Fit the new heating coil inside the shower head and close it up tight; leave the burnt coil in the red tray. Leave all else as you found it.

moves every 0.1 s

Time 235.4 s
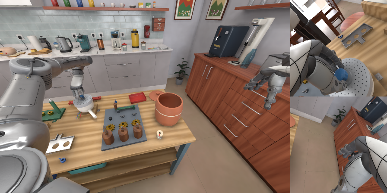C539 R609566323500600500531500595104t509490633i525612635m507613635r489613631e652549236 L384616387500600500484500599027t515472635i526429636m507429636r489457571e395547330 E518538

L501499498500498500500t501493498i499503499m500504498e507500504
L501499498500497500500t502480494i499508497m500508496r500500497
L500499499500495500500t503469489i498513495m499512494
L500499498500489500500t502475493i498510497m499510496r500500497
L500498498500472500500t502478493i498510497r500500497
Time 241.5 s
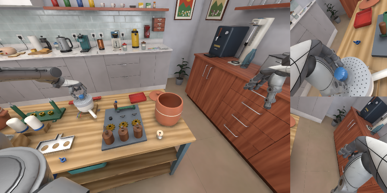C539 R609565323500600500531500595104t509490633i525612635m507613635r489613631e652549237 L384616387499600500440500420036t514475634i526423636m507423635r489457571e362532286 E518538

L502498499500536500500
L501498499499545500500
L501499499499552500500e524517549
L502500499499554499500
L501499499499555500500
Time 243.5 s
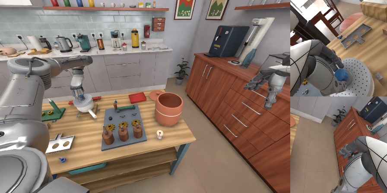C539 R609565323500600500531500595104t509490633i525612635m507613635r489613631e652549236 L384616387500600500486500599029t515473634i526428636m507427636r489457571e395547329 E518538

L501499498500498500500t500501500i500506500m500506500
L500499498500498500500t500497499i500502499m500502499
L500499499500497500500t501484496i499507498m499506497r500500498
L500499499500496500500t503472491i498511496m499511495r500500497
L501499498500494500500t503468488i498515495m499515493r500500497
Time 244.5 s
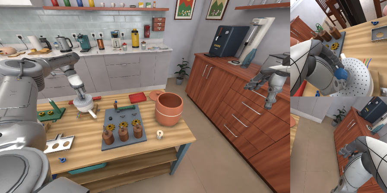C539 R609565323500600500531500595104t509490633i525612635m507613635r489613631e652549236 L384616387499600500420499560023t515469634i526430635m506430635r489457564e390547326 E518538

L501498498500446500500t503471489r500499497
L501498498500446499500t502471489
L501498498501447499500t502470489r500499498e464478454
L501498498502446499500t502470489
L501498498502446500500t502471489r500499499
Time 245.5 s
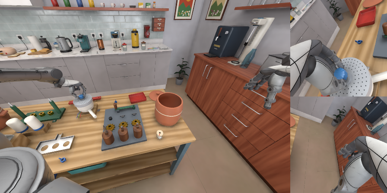C539 R609565323500600500531500595104t509490633i525612635m507613635r489613631e652549237 L384616387500600499455499411023t515469634i526430635m506430635r489453560e362531286 E518538

L500499499501469500500t501471490m500515494
L501499498501470500500t501471490
L501499498501467500500t501471490
L501499498501463500500t501471489
L501499498501459501500t501471490
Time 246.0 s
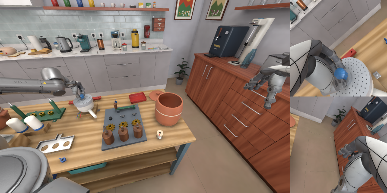C539 R609565323500600500531500595104t509490633i525612635m507613635r489613631e652549237 L385616387501600499516499401023t515469634i527430635m507430635r489453560e361532282 E518538

L501499499501453501500t501471490
L500499499501449501500t501471490e514502532
L500499499500447501500t501471489
L500499499500447501500t501471489
L500500498499447501500t501470489
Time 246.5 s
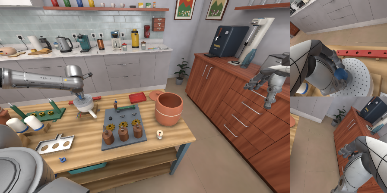C539 R609565323500600500531500595104t509490633i525612635m507613635r489613631e652549237 L384616387501600501590499456023t515470634i527431635m507430635r489453560e367533297 E518538

L500499498499446501500t501470489e530504545
L500499498499446501500t501470489
L500499498498449501500t501470489
L501497498498461501500t501470489e526504529
L501496498499475501500t501470489
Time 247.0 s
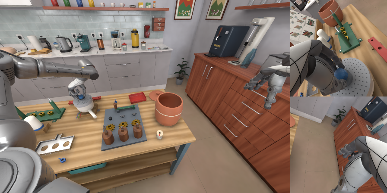C539 R609565323500600500531500595104t509490633i525612635m507613635r489613631e652549236 L384615386501600500592499540023t515470634i527431635m507430635r489453560e381535315 E518538

L500496498499488501500t501470489
Lt501470489
Lt501470489
Lt501470489
L500497498t501470489
L500489498t501470489
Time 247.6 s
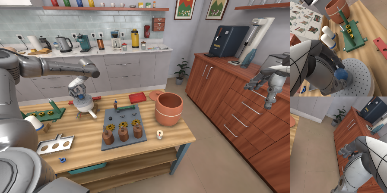C539 R609565323500600500531500595104t509490633i525612635m507613635r489613631e652549236 L384615387500600500589500545023t515470634i527431635m507430635r489453560e383535317 E518538

L500482497500501500500t501470489
L500482491501505500500t501470489
L499487484500511500500t501470489
L496494474500519500500t501470489
L496502465500525500500t501470489
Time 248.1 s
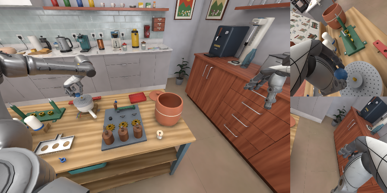C539 R609565323500600500531500595104t509490633i525612635m507613635r489613631e652549236 L384608380500600500595500530023t515470634i527431635m507430635r489453560e376532309 E518538

L495513458500529500500t501470489
L495523456500530500500t501470489
L496533459500528499500t501470489
L497540465499525499500t501470489
L497544469500523499500t501470489
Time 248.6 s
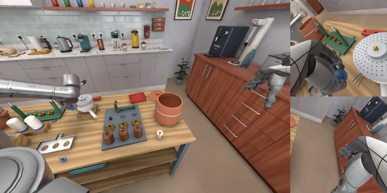C539 R609565323500600500531500595104t509490633i525612635m507613635r489613631e652549237 L382623360499600500598501478023t515470634i527431635m507430635r489453560e362533287 E518538

L497545471500520499500t501470489
L498544475500516499500t501470489
L498543482500512500500t501470489
L499539490500507500500t500470489m500514494
L499533496t500470489
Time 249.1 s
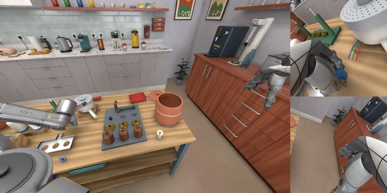C539 R609565323500600500531500595104t509490633i525612635m507613635r489613631e652549237 L381646349499600499588500453023t515470634i527431635m507430635r489453560e361537286 E518538

L500523498t500470489
L499515499t500470489
L500507499t500470489
Lt500470489
Lt500470489
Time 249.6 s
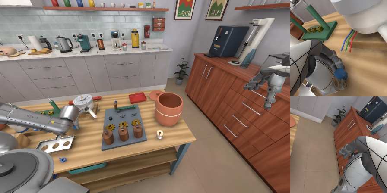C539 R609565323500600500531500595104t509490633i525612635m507613635r489613631e652549237 L381654349500600500588500453023t515470634i527431635m507430635r489453560e362540290 E518538

Lt500470489
Lt500470489
Lt500470489
L500499499t500485496i498508498m500507498
Lt500499500i500501500m500501500
L500498499t500501500i500499500m500499500
hold
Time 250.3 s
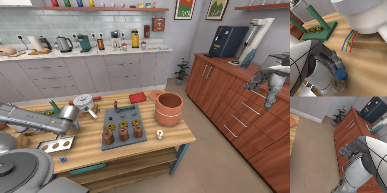C539 R609565323500600500531500595104t509490633i525612635m507613635r489613631e652549237 L381653349500600500588500453026t515472634i527430636m507429636r489453560e362540290 E518538

L500498499t500500499i500499500m500499500
L500497499i500499500m500499500
L500491499t499504500i500495500m500495500
L500483499t499508500i499490499m500491499r500502505
L501473500t498510500i499488499m500489499
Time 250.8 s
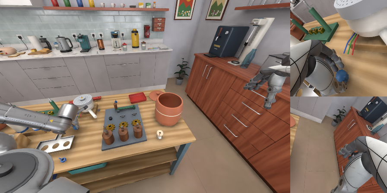C539 R609565323500600500531500595104t509490633i525612635m507613635r489613631e652549237 L380650349500600500588500453035t514476634i527425635m507424635r489454561e361538287 E518538

L501463502500502500500t499506500i499492500m500493500r500501506
L501456508500505500500r500501506
L502453516500509500500r500501505
L503453523500512500500r500501504
L503455527500514500500r500501502
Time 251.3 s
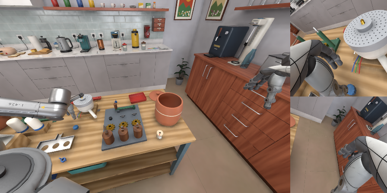C539 R609565323500600500531500595104t509490633i525612635m507613635r489613631e652549237 L381627356500600500582500442049t513482634i526417635m507417635r489456570e359531277 E518538

L504458530500516500500
L504462532501518500500
L504470534501518500500
L503480534501518500500
L504489533500518500500
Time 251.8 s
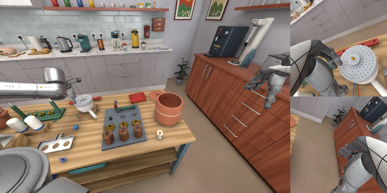C539 R609565323500600500531500595104t509490633i525612635m507613635r489613631e652549237 L383610374500600500559500419049t513482634i526417635m507417635r489457571e359530277 E518538

L504496531500517500500
L503502526501514500500
L502508519501510500500
L501515511501507500500
L501521504
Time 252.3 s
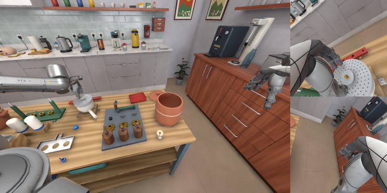C539 R609565323500600500531500595104t509490633i525612635m507613635r489613631e652549237 L385612386500600499539499408049t513482634i526417635m507417635r489457571e361532284 E518538

L501522500
L500518499e503502508
L500511498e503500507
hold
L500500498
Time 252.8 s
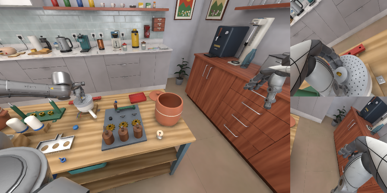C539 R609566323500600500531500595104t509490633i525612635m507613635r489613631e652549237 L385621387500600500538500408049t513482634i526417635m507417635r489457571e362533287 E518538

Lm499500500
hold
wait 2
L500499500
hold
hold
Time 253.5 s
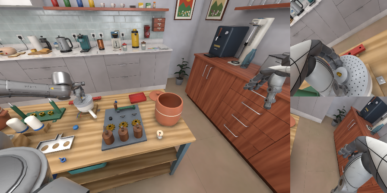C539 R609566323500600500531500595104t509490633i525612635m507613635r489613631e652549237 L385621387500600500538500408049t513482634i526417635m506417635r489457571e362533287 E518538

hold
Lt501497500i500503500m500503500
Lt501495500i500505500m500505500
hold
Lt501496500i500505500m500505500
Lt501497500i500505500m500505500
Lt500497500i500505500
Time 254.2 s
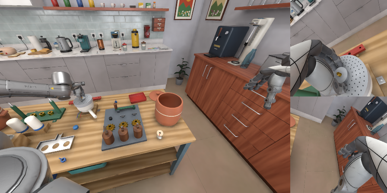C539 R609566323500600500531500595104t509490633i525612635m507613635r489613631e652549237 L385621387500600500538500408037t514476634i526423635m506424635r489457571e362533287 E518538

Lt501497500i500505500m501505500
Lt500501500i500505500m501500500
Lt500496499i499502499m500502499
Lt501484496i499506498m499506497r500500498
Lt503473493i498510497m499511496r500500497
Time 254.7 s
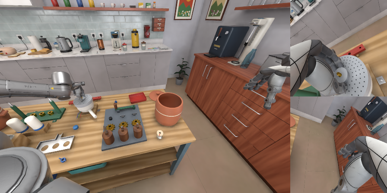C539 R609566323500600500531500595104t509490633i525612635m507613635r489613631e652549237 L385621387500600500538500408033t514475634i526427635m507426635r489457571e362533287 E518538

Lt502479495i499509498m500509497r500500497
Lt501481496r500500497
Lt501482496r500500497
Lt501482495r500500497e499506501
Lt501482495r500500497
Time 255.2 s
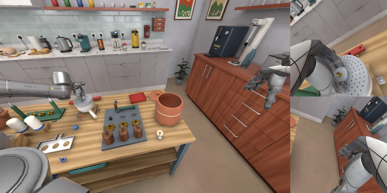C539 R609565323500600500531500595104t509490633i525612635m507613635r489613631e652549237 L385620387500600500538500408031t515474634i526427635m507426635r489457566e362534287 E518538

L500500499t501482495r500499497e498508501
Lt501479494i498511497m499511496r500499497e498507501
Lt501479494
Lt501476493i498512497m500512496r500499498e499506501
Lt502475493
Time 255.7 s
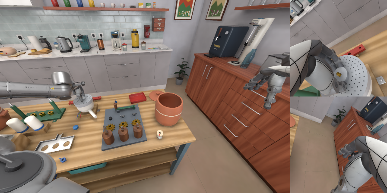C539 R609565323500600500531500595104t509490633i525612635m507613635r489613631e652549237 L385621387500600500538500408031t515474634i525427635m506426635r489455562e361536287 E518538

L500499499t501475493m500512496r500499499e498508500
Lt501473492i498513497m499513496r500498499e497510499
Lt502473492
Lt501473491i498513496e498509500
Lt501473491e497512499
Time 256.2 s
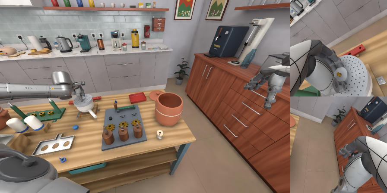C539 R609565323500600500531500595104t509490633i525612635m507613635r489613631e652549237 L385620387500600500538500408030t515473634i525427635m506427635r489453560e360540286 E518538

Lt501473491e497515500
Lt501473491e497515500
Lt501473491e496516498
L501499499t501473491e495521497
L501496499t501474492m500513495e496520498
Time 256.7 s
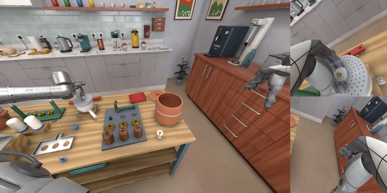C539 R609565323500600500531500595104t509490633i525612635m507613635r489613631e652549237 L385621387500600500538500408030t515473634i525427635m506427635r489453560e358547284 E518538

L500488499t501474492e498504497
L500478499t500474492e501490499
L501469499t500473491e502483498
L501467498t500473491
L501470497t500473491
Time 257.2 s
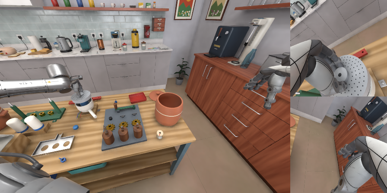C539 R609565323500600500531500595104t509490633i525612635m507613635r489613631e652549237 L385610387500600500538500408030t515473634i525427635m507427635r489453560e358541282 E518538

L502476493t500474491
L506486484t500474491
L510497474t500474492
L515505464t500474492
L517509457t500474492
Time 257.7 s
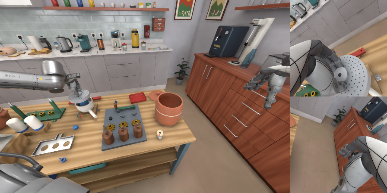C539 R609565323500600500531500595104t509490633i525612635m507613635r489613631e652549237 L389605377500600500538500408030t515473633i525427635m507427635r489453560e365518278 E518538

L517510456t500474492
L516509460t500474492
L513508468t499474492e507486493
L510509473t499474492
L511513471t499474492
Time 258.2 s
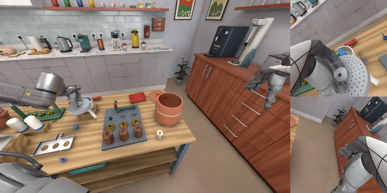C539 R609565323500600500531500595104t509490633i525612635m507613635r489613631e652549237 L397610359500600500538500408030t515473633i525427635m507427635r489453560e370506272 E518538

L513519467t499474492
L514526464t499474492
L514531465t499474492e491517507
L511531471t499474492e499511517
L509529477t499474492e508504525
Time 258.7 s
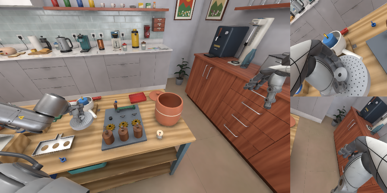C539 R609565323500600500531500595104t509490633i525612635m507613635r489613631e652549237 L404624342500600501538501408030t515473633i525427635m507427635r489453560e368511275 E518538

L509529479t499474492e504511525
L508533481t499474492e485536513
L505536485t498474492e468561497
L501534491t498474492e465571485
L500528496t498474492e472564483
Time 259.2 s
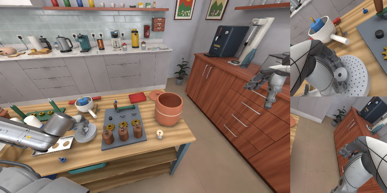C539 R609565323500600500531500595104t509490633i525612635m507613635r489613631e652549237 L407642334500600500538500408030t515473633i525427635m507427635r489453560e359533278 E518538

L499520498t498474492e483548486
L501512500t498474492
L501504499t498474492
Lt498473492i499512497
Lt498473492
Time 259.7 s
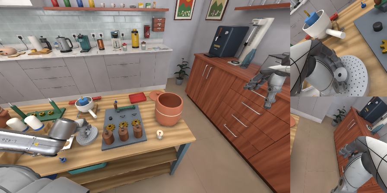C539 R609565323500600500531500595104t509490633i525612635m507613635r489613631e652549237 L407648334500600500538500408030t515474634i526428635m507427635r489453560e354546274 E518538

Lt498473492
Lt498484496i499507498m500508498
Lt500497500i499501500m500501500
L499499499t500501500i500499500m500499500
hold
